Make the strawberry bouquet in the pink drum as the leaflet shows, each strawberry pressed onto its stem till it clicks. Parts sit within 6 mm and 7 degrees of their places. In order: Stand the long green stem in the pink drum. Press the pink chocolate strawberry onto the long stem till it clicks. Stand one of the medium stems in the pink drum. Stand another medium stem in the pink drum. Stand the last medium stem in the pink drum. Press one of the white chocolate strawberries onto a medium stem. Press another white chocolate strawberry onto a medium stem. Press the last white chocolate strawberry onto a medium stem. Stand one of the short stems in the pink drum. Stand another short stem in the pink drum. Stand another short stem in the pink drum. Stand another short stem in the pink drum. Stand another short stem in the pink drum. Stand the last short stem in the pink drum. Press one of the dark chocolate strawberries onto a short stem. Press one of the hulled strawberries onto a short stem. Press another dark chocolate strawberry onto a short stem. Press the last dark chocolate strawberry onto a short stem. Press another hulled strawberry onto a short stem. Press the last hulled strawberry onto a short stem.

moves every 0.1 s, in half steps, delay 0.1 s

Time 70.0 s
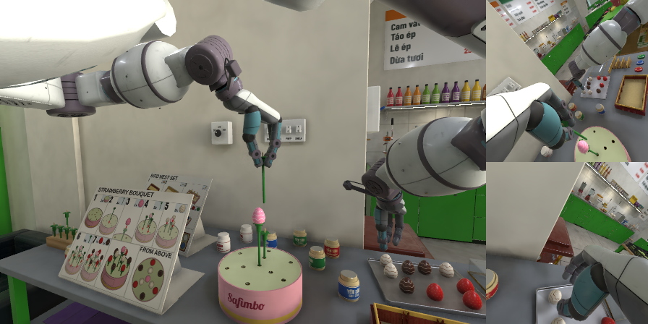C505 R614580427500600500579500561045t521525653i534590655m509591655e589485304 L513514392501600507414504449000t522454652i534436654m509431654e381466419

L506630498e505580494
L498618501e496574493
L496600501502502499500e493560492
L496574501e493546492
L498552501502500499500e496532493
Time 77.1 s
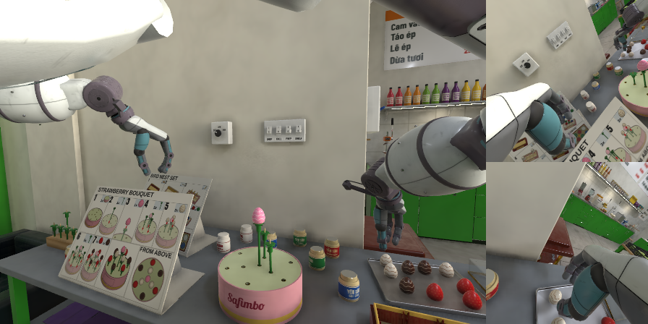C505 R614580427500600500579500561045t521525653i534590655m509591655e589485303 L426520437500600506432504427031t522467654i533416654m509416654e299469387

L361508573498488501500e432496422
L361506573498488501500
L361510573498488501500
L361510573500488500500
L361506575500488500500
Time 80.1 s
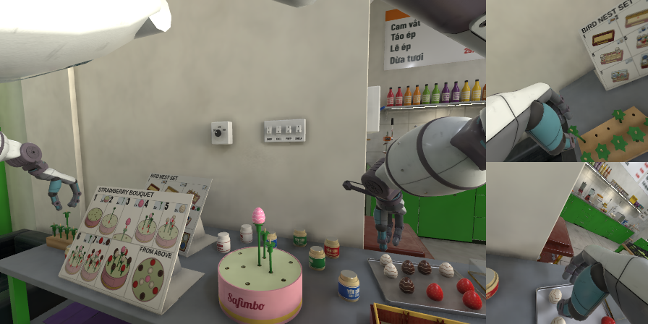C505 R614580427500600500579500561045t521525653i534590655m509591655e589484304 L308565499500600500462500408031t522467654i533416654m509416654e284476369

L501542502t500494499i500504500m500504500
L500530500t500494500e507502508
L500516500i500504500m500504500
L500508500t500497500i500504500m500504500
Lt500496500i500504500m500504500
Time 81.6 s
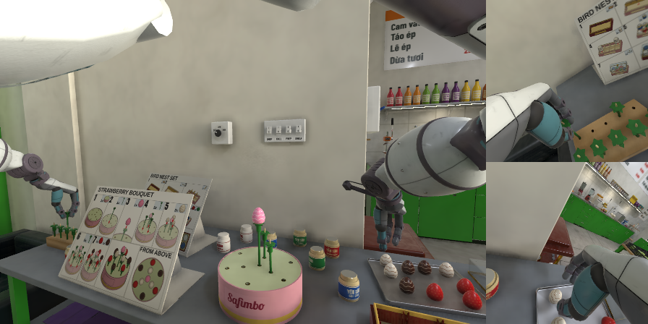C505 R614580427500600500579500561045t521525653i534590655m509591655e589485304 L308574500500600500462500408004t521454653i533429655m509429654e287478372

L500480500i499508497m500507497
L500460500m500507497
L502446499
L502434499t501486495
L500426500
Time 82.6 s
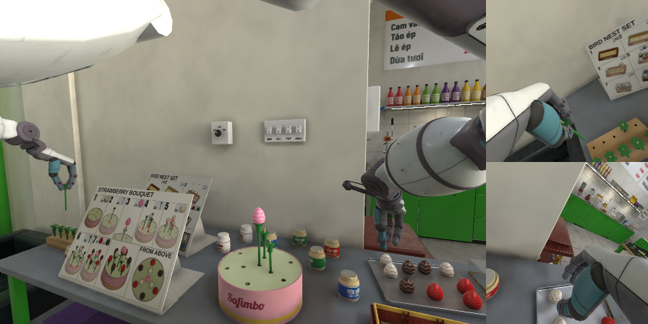C505 R614580427500600500579500561045t521525653i534590655m509591655e589485303 L308540500499600501463500407001t522451652i534430654m509429654e281471365

L504382499500496500500
L516382491498496501500
L539388478498494501500
L569402464501494502500
L599424446501494502500
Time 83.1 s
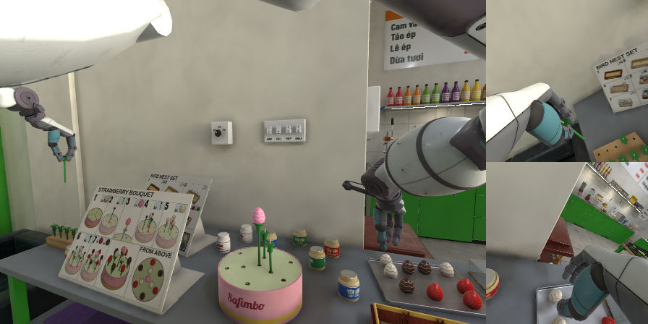C505 R614580427500600500579500561045t521525653i534590655m509591655e589485304 L316508495499600501468501405001t522451652i534430654m509429654e279466361

L619448436501494502500
L628472432500494500500
L632488431498496501500
L634498430498496501500e503494510
L634500430500494500500e509492516
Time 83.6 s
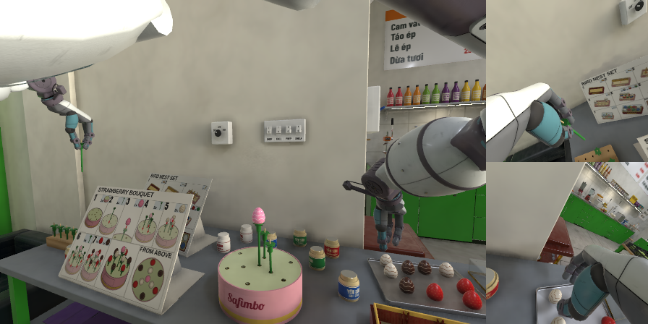C505 R614580427500600500579500561045t521525653i534590655m509591655e589485303 L346500479497600502473501404001t522451652i534430654m509429654e277465359

L636498430500494500500
L635502428498496501500
L633500428498496501500
L632500431498494501500
L632500431500494500500e547490563
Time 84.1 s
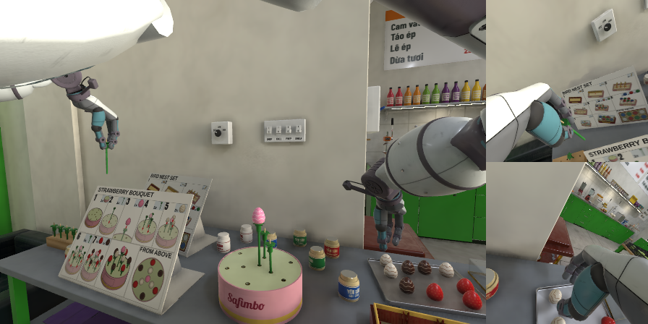C505 R614580427500600500579500561045t521525653i534590655m509591655e589485303 L384499459496600503479502402001t522451652i534430654m509429654e284464369

L634500430500494500500e558488573
L633498428500494500500e571488579
L633502428498494501500e583490586
L634498430500496500500e598486588
L633502428499496502500e612486591
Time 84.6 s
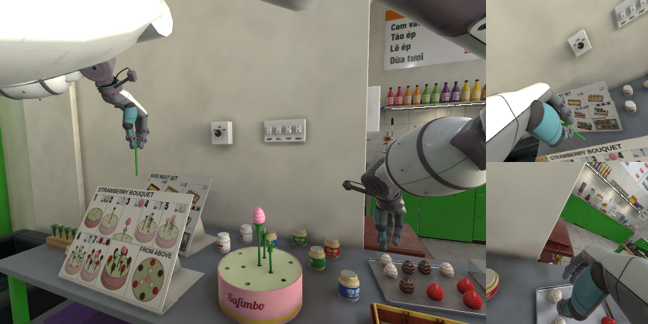C505 R614580427500600500579500561045t521525653i534590655m509591655e589485303 L415499442496600503484503401001t522451652i534430654m509429654e298462386

L631500429499494502500e626486589
L634498430501494502500e635482584
L634500430501494502500e649484578
L633500428500494500500e657484567
L633498428500494500500e662484555
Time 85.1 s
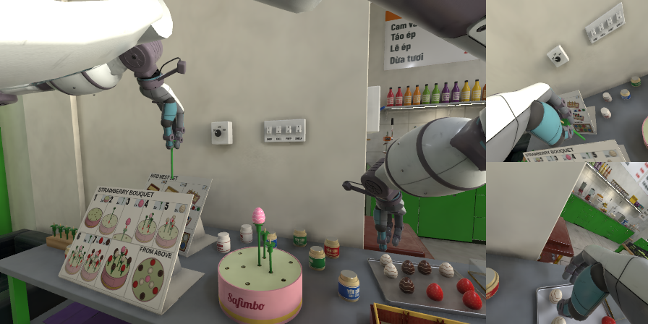C505 R614580427500600500579500561045t521525653i534590655m509591655e589485303 L454499421495600504490503401001t522451652i534430654m509429654e340457412

L633502426501496502500e663448538
L633510426501496502500e663394515
L628524430501494502500e660370493
L617548435500494500500e652418487
L598576445500494500500e638462487
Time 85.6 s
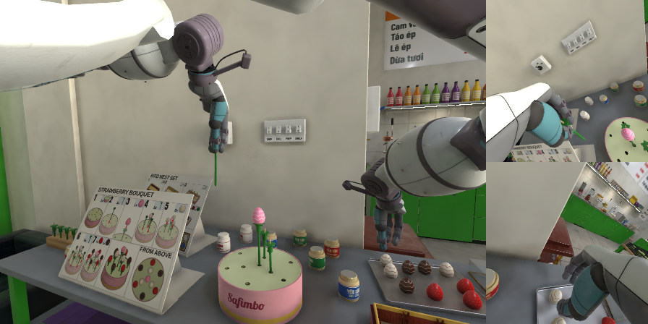C505 R614580427500600500579500561045t521525653i534590655m509591655e589485304 L485503405493600504495504400001t522451652i534430654m509429654e375439416

L569608464500494500500t500487496i498508497e611510495
L541624482e578546503
L517630493499496498500e548570509
L501626498499496498500e533576507
L498612499e521570507
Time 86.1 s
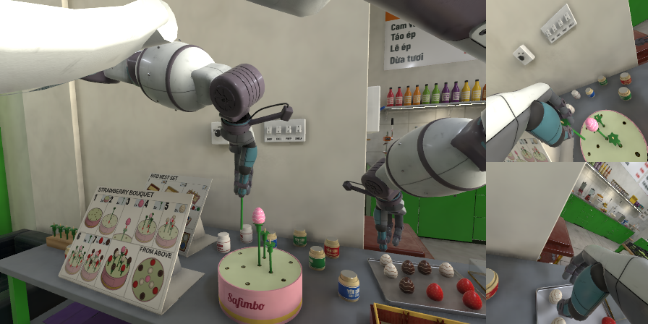C505 R614580427500600500579500561045t521525653i534590655m509591655e589485303 L498533398492600504500504400001t521451653i533430654m509429654e403442415

L498590499502500499500e516556504
L498570499e513544502
L500542500
L500520500
hold
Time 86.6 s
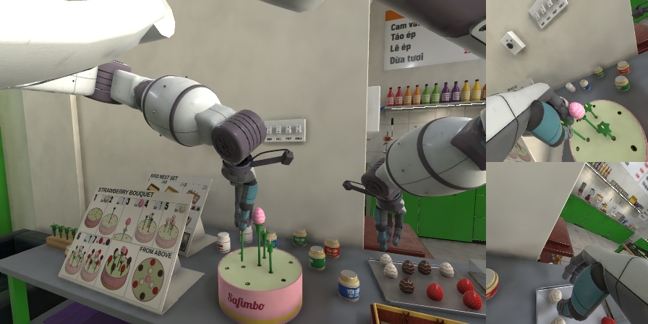C505 R614580427500600500579500561045t521525653i534590655m509591655e589485303 L498551398492600505500505400001t521451653i533430654m509429654e407455416

hold
hold
L500500500
L500506500503500497500
L499510498507500494500
L499512498
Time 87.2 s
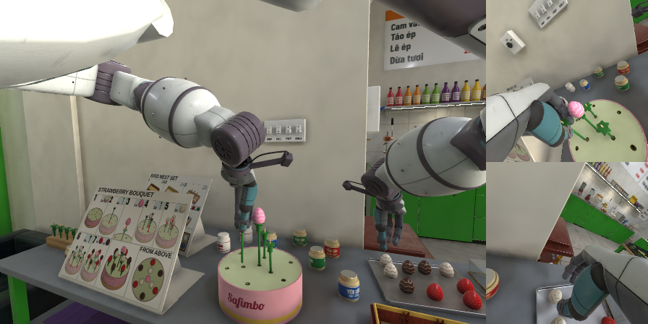C505 R614580427500600500579500561045t521525653i534590655m509591655e589485303 L498552398493600506500506400001t521451653i533430654m509429654e407456416

L500510500
L498510501
L500512500
L500512500
L500512500
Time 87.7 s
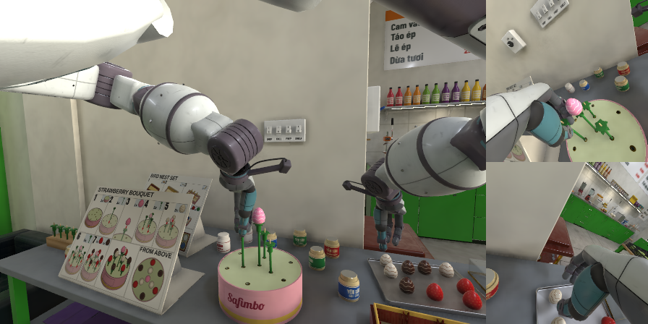C505 R614580427500600500579500561045t521525653i534590655m509591655e589485303 L498555397495600508500508400001t521451653i533430654m509429654e408458416

L500512500
L500510500
L500510500
L500510500e504500499
L500512500
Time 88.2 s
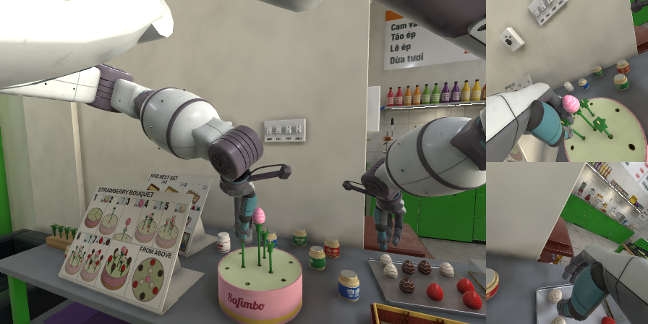C505 R614580427500600500579500561045t521525653i534590655m509591655e589485303 L498558397495600508500508400001t521451653i533430654m509429654e408461416

L500510500
L499512498
L500510500
L500510500
L500510500
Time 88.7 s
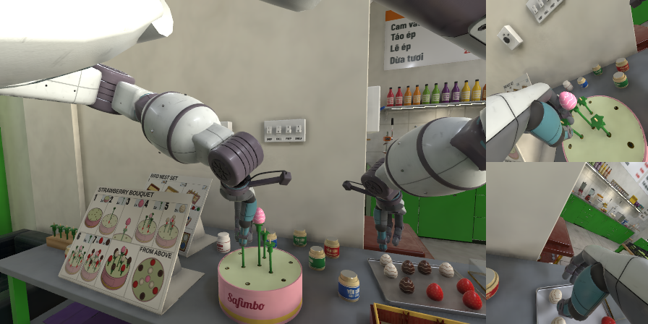C505 R614580427500600500579500561045t521525653i534590655m509591655e589485304 L498561397495600508500508400001t521451653i533430654m509429654e409462416

L500512500
L500512500
L500512500
L500510500
L500510500
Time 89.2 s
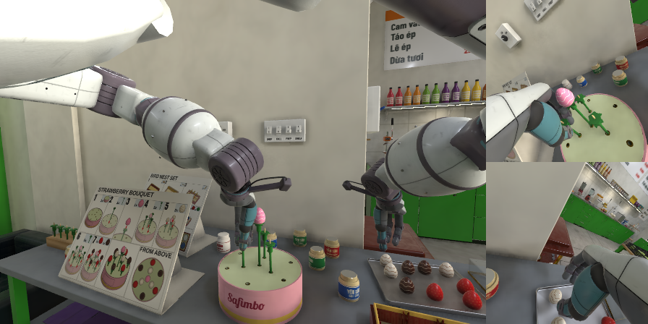C505 R614580427500600500579500561045t521525653i534590655m509591655e589485304 L498564397494600508500508400001t521451653i533430654m509429654e409464416

L500510500
L500500500
hold
hold
hold
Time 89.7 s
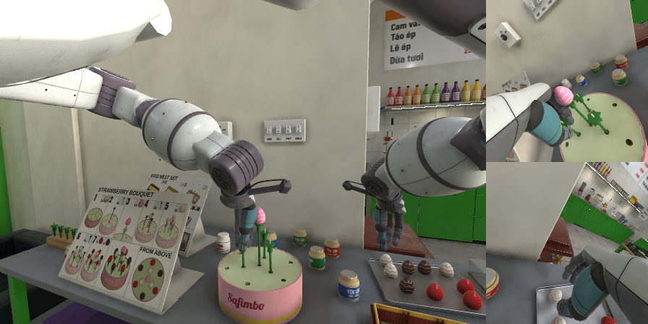C505 R614580427500600500579500561045t521525653i534590655m509591655e589485304 L498565397495600508500508400001t521451653i533431654m509429654e409465416

hold
hold
R500502500 Lt501488496
R498516501 L500502500t501494498i499504499m500504499
R495532504 Lt500501500i500499500m500500501
R495546504 Lm500499500
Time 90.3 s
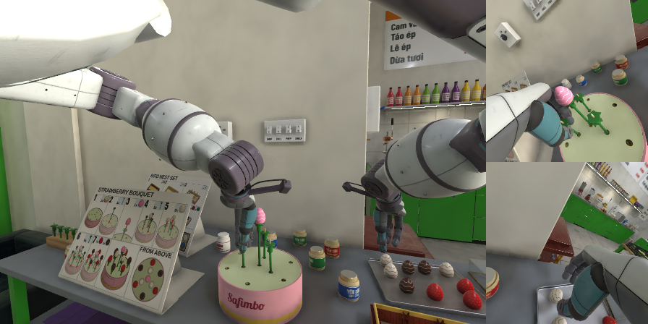C505 R614582427500600500579500561045t521525653i534590655m509591655e589485304 L498565397495600508500508400001t521452653i533430654m509429654e409465416

R497550503 Li500499500
R498546501 Lt500500499i500499500m500498500
R500532500t500502500i500497500m500498500 L500500500t500501500i500498500m500498500
R500518500t500506500i500494500m500495500 L500490500t500506500i500494500m500494500
R500510500i500494500m500495500e497498505 L500478500t500512500i500489500m500489500
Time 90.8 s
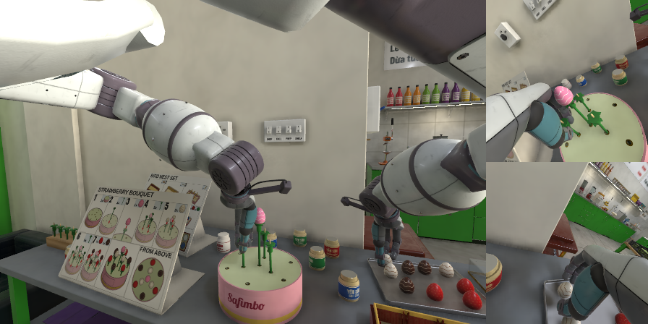C505 R613593428500600500579500561043t521526653i534589655m509590655e587491306 L498565397494600508500508400006t521454652i534428654m509427654e409465416

Rt500505500i500494500m500495500 L500464500t500513500i500487500m500487500
Rt500504500i500494500m500495500 L500454500i500492501m500493501
Rt500504500i500494500m500495500 L500440500t500505501i500498501m500498501e490462501
Rt500504500i500493500m500495500 L500422500500498500500e487450499
Rt500504500i500493500m500495500 L499400502500492500500i500501500e485440498
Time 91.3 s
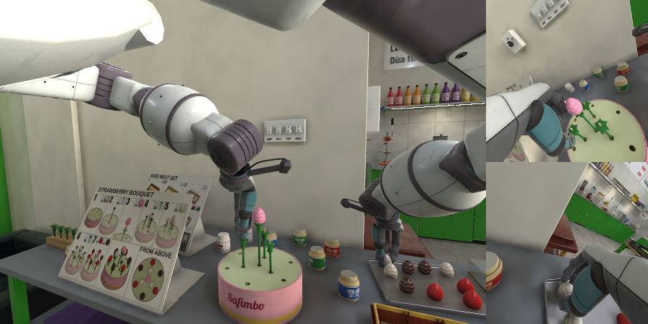C505 R613594428500600500579500561027t521533653i534580655m509582655e586491307 L498552397495600508500508400031t521467653i534416655m509415655e407459416

Rt500503499i500497499m500499499 L493386504498486501500e482436497
Rt501509497i499496498m500497498 L477384513496480501500e468436497
Rt502516495i499494497m499495497 L457390525496478501500e451430495
Rt502517495i499492497m499493497 L431412541497476503500e436400487
L407438554497474503500e422392481
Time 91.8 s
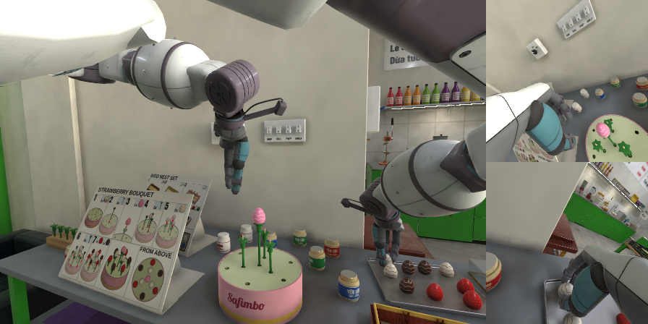C505 R614593428500600500579500561022t522536652i534577655m509580654e586491307 L492524401494600506515506401031t521468653i534416655m509416655e399442415

Rt501514497i498492498m500493498 L393462562497474503500e401428487
L386482566496474501500e388474495
L382500567496474501500e383500498
L383506569497476503500e389514497
L385508569497476503500e393516491
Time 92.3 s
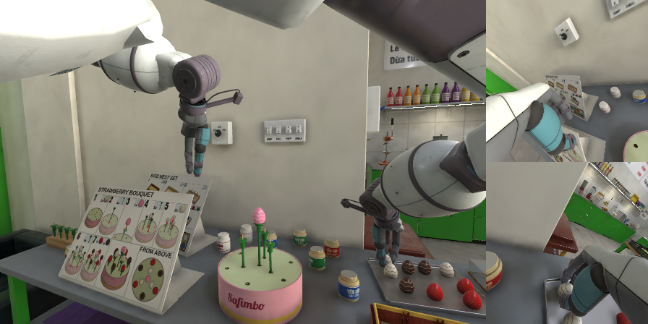C505 R613594427500600500579500561021t522537653i533577655m509579654e586491307 L463518417493600501538503407031t521468653i534416655m509416655e373428413

L384508567499474502500e396516486
L383508565499474502500e399516481
L383508565499476502500e406516477
L384510567499476502500e409516474
L384512567499474502500e413520473
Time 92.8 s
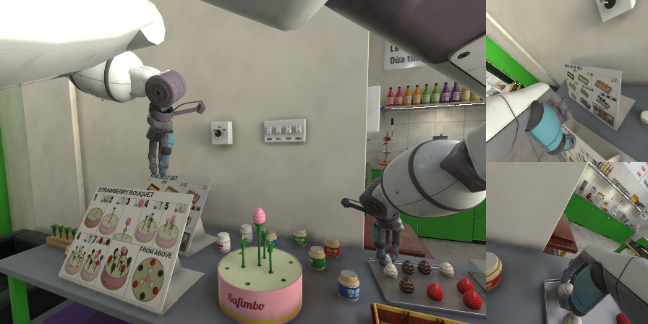C505 R613593428500600500579500561021t522537653i533577655m509579654e586491307 L432519435492600497557502418031t521468653i534416655m509416655e345432408

L384510567499474502500e419524471
L386508566499476502500e420524469
L386508566498476501500e430520468
L383510565498476501500e437518468
L384508567499476502500e442526471
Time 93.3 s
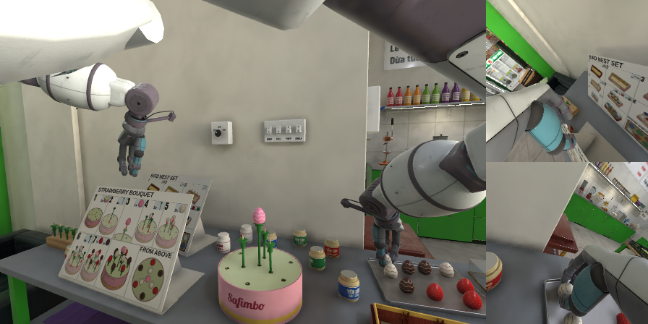C505 R613593428500600500579500561021t522537653i533577655m509579654e586491307 L401522452493599492575500433031t521468653i534416655m509416655e323438400

L384510567499476502500
L384510567499474502500
L383510565499474502500
L385512564499476502500e475514484
L386518566499476502500e482510489
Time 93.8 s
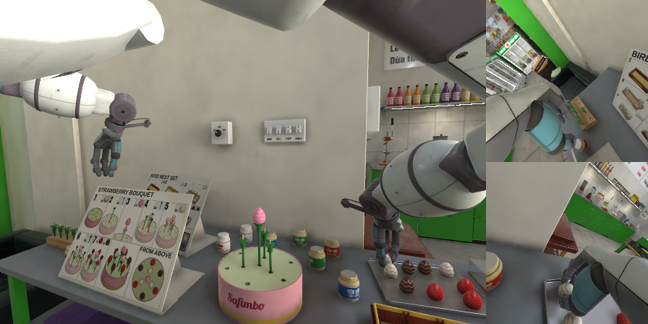C505 R613593428500600500579500561021t522537653i533577655m509579654e586491307 L370525469494599487588499452031t521468653i534416655m509416655e310446393

L389528563499476502500e491518496
L395544562499476502500e499520502
L408566556501476502500e510524512
L423586545501476502500e521530521
L451602531499476502500e531538527
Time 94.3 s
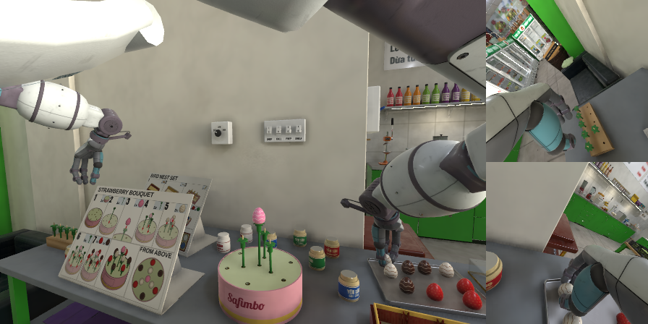C505 R613594427500600500579500561021t522537653i533577655m509579654e586491307 L343536484497599484596499473031t521468653i534416655m509416655e308450393

L476612517499478502500e538542531
L493614506501486502500e536544529
L501602502502492501500e527540521
Rt500514496i499492497 L504578501
L502558499
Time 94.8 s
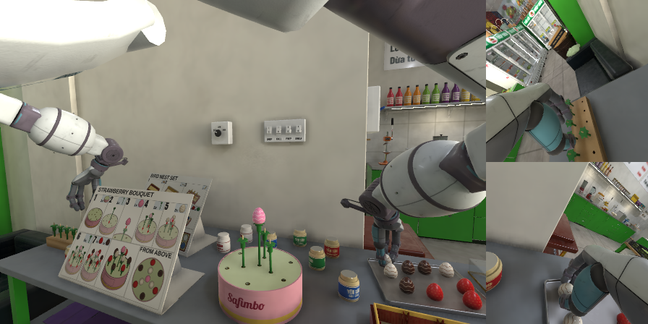C505 R613594428500600500579500561021t521537653i533577655m509579654e586491307 L338566487498598482599500488031t521468653i534416655m509416655e318463401

L502530499
Le500512500
hold
hold
hold
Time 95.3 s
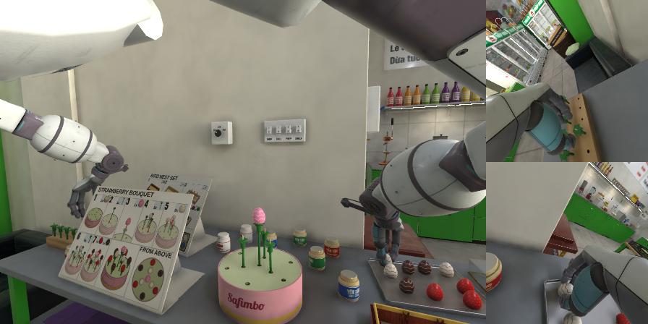C505 R613593428500600500579500561021t521537653i534576654m509579654e586491307 L338569487498598483599500487031t521468653i534416655m509416655e318465401

hold
R500486500 L500500500
R498472499
R479458492
R455454482
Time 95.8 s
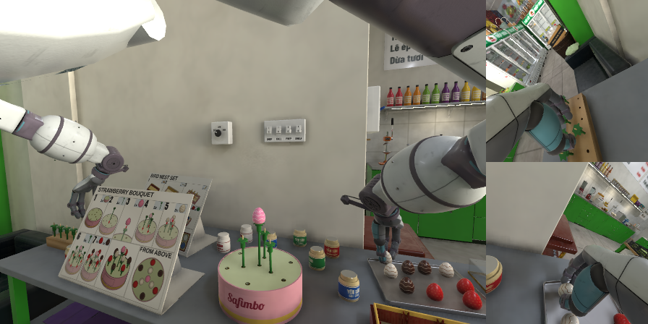C505 R613590427500600500579500561021t521537653i534576654m509579654e587490306 L338570487498599483599500487031t521468653i534416655m509416655e318465401

R432454472
R418454468e518474468
R408456464e516474470
R406458463e512478476
R405460465e509482481
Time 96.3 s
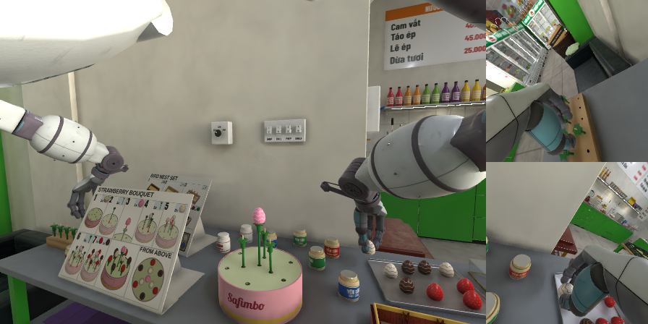C505 R590577418501600501579499561021t521536653i534576654m509579654e592483296 L338570487498598483599500487031t521468653i534416655m509416655e318466401

R406458465e506484486
R406464463e505488490
R405460465e503486495
R404460463e501488502
R404462463e500488506
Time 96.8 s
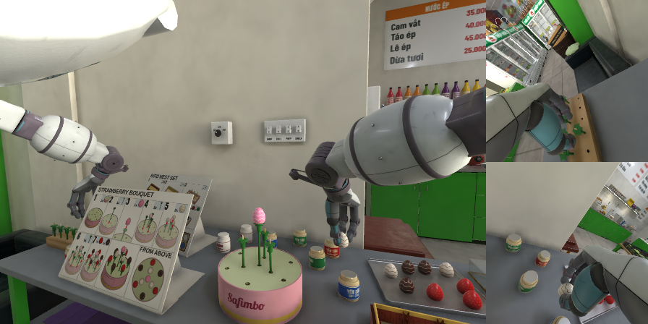C505 R568567410501600501579499561021t521536653i534576654m509579654e593480294 L338569487498599483599500487031t521468653i534416655m509416655e318465401

R404464463e499492511
R404462463e496490516
R404462463e494490523
R402462464e492492529
R402466464497500503500e489494534
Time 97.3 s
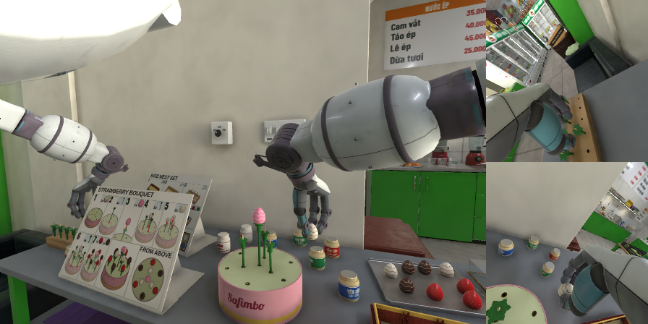C505 R543557401501600501579499561021t521536653i534576654m509579654e593477296 L338569487498599483599500487031t521468653i534416655m509416655e318465401

R405466465t502514496m500494498e486494539
R411472467e483496542
R423480470e483500542
R439490478
R458502485
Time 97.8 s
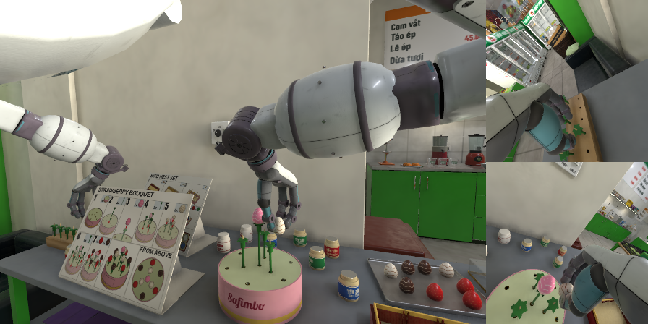C505 R521549392500600501579499561021t521536653i534576654m509579654e589476306 L338569487498599483599500487031t521468653i534416655m509416655e318465401

R479504493
hold
hold
hold
hold
R498504501
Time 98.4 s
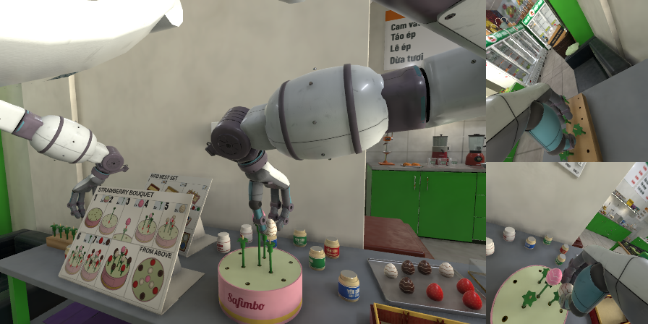C505 R517550391500600500579500561021t521536653i534576654m509579654e588478309 L338569487498599483599500487031t521468653i534416655m509416655e318465401

R498506501
R500510500
R500510500
R500510500
R500510500
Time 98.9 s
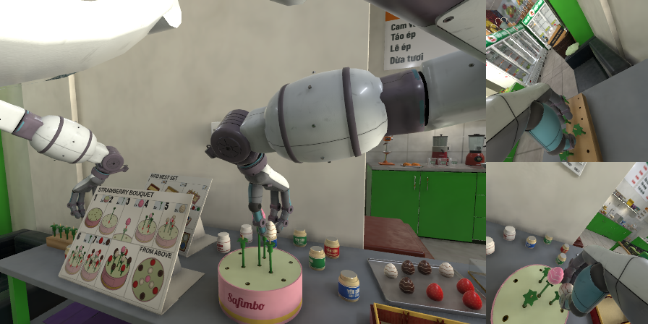C505 R517552391500600500579500561021t521536653i534576654m509579654e587479310 L338570487498599483599500487031t521468653i534416655m509416655e318466401

R500510500
R500510500
R500508500
R500510500
R500510500
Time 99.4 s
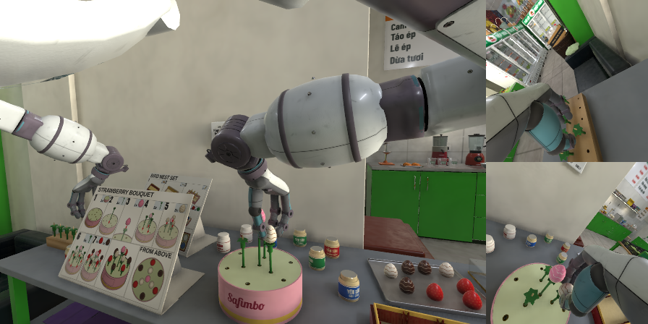C505 R517554391500600500579500561021t521536653i534576654m509579654e587480310 L338570487498599483599500487031t521468653i534416655m509416655e318466401

R500510500
R499510498
R499514498
R500516500t503514496e499502502
R500520500e499502502
